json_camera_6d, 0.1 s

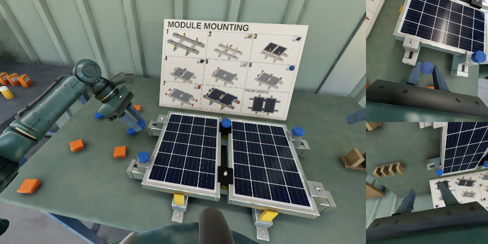R 407 -4 365, 8 29 96, -99 -8 11, 60. L -146 6 563, 55 67 49, -15 66 -73, 30. Base. Head 8 43. Camera 507, 0 -73 -68
{"right": {"position": [0.407, -0.004, 0.365], "rotation": [-0.104, 0.955, -0.277, -0.991, -0.078, 0.105], "gripper": 0.060}, "left": {"position": [-0.146, 0.006, 0.563], "rotation": [0.820, -0.328, -0.469, -0.152, 0.665, -0.732], "gripper": 0.030}, "base": [0.000, 0.000, 0.000], "head": [0.148, 0.750]}

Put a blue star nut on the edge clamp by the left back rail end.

{"right": {"position": [0.407, -0.004, 0.365], "rotation": [-0.104, 0.955, -0.277, -0.992, -0.078, 0.104], "gripper": 0.060}, "left": {"position": [-0.102, -0.032, 0.575], "rotation": [0.816, -0.310, -0.487, -0.178, 0.668, -0.723], "gripper": 0.000}, "base": [0.000, 0.000, 0.000], "head": [0.148, 0.750]}
